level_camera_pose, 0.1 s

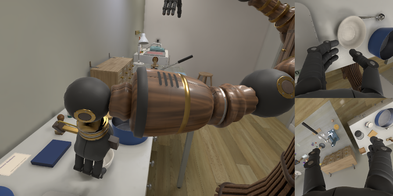R 135 -73 943, 0 100 0, -51 0 -86, 126, tips 0 -75 145, 23 74 147, 0 74 147, -23 74 147. L -107 336 333, -7 93 36, 27 -33 90, 28, tips 0 24 145, 23 -22 147, 0 -22 147, -23 -22 147. Camera 1274, 3 40 91, 100 -7 0
R534482486500600500449500414126t500500500i500500500m500500500r500500500 L473584333493593536527467590028t500500500i500500500m500500500r500500500

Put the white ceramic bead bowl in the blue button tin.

L469584332486594532513470595028t500501500
